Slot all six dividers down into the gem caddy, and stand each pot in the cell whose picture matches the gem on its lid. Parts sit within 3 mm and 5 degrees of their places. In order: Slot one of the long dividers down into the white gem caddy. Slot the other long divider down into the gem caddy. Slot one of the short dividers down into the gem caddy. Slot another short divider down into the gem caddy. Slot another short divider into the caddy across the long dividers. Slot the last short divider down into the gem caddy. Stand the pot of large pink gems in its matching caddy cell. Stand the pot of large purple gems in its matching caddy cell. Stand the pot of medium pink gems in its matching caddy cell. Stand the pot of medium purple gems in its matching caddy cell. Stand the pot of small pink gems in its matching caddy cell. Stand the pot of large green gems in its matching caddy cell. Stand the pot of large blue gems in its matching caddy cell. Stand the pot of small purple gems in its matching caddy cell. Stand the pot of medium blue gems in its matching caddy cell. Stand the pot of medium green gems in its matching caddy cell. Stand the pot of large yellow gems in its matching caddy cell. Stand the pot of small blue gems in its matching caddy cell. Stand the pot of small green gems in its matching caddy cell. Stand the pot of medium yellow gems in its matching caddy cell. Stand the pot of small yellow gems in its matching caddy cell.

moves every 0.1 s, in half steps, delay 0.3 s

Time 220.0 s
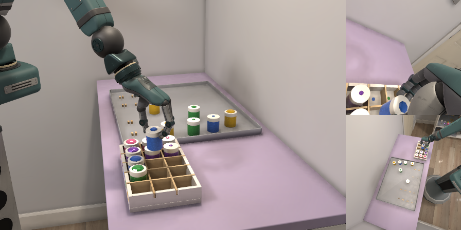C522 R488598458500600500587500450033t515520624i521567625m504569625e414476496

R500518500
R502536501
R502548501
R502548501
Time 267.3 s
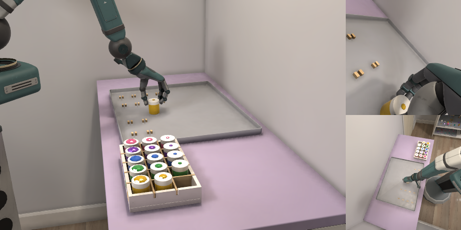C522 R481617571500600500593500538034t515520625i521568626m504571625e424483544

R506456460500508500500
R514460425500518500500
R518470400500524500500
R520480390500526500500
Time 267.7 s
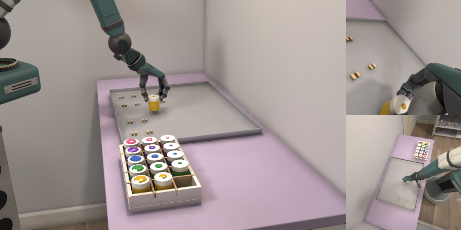C522 R482611568500600500593500536033t515521625i521568625m504570626e420479541

R520486385500526500500t501513497i499493498m500494498
R521486384500528500500t501515497i499492498
R522484382500528500500
R520484381498526499500m501494498
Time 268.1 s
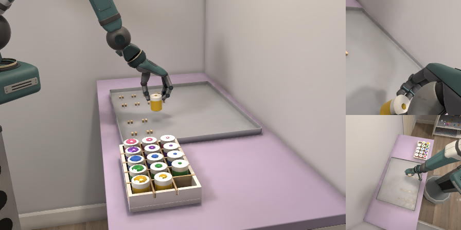C522 R485606548500600501598500519033t515521625i521568625m504570626e418475531

R521484379497526501500
R520486381499526502500
R521484379500526500500
R520484381498526499500
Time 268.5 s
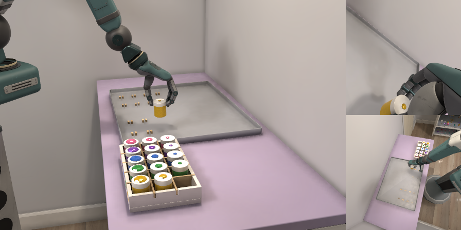C522 R489603525500600500600500500033t515521625i521568625m504570625e417474521

R520484381498524499500
R518486380498524499500
R518486380500524500500
R518486380500524500500
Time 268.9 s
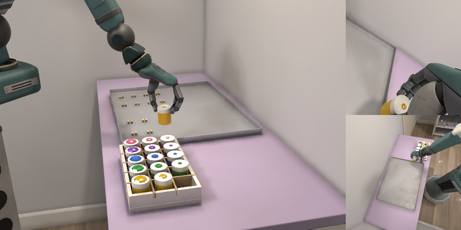C522 R494600502500600500598500482033t515521625i521568625m504570625e416474513

R517484382500522500500
R517486382498520499500
R517484382498518499500
R517484382498518499500
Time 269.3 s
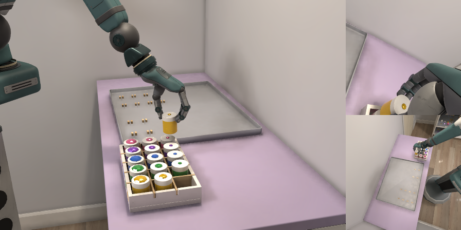C522 R498597479500600501594500465033t515521625i521568625m504570625e417476504

R516484383500518500500
R518486384500518500500
R517496391498516499500
R513510402498512499500
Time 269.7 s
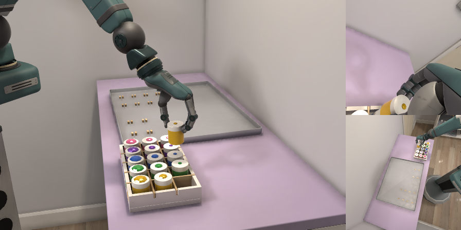C522 R502594456500600501588500453033t515521625i521568625m504570625e418480495

R507526433498508499500
R502534467
R500526488
Rt500511498i500494499m500495499
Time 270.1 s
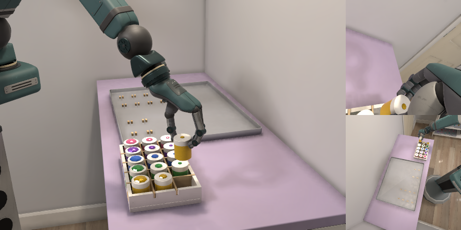C522 R505595437500600500584501445033t515521625i521568625m504570625e422487487

hold
hold
hold
hold
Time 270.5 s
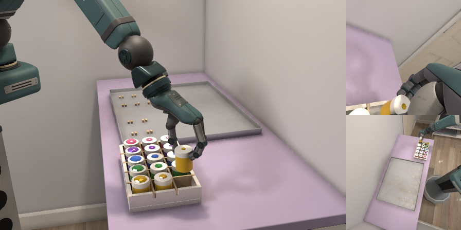C522 R505599436500600500584500445033t515521625i521568626m504570626e423489485

R501516503
R503534504
R503548504
R502552501
R500548500
R500544500
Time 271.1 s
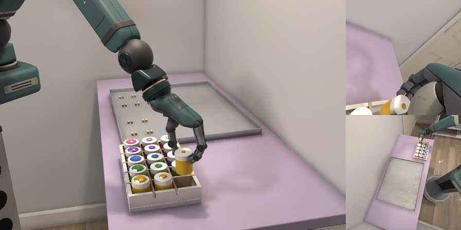C522 R505603436500600500584500445033t515521625i521568626m504570626e425492484

R500534500
R500524500
hold
hold
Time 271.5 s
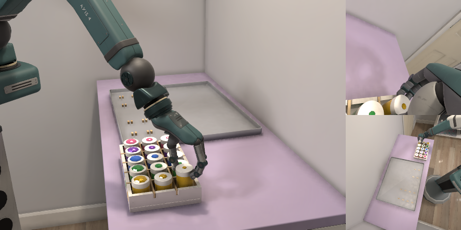C522 R506613436500600500584500445033t515521625i521568626m504570626e428497482

Rt500512498i500493498m501494498
Rt500510498i500494498
R500502500t500508499i500495499m500496499
R500504500t500503500i500499500m500499500
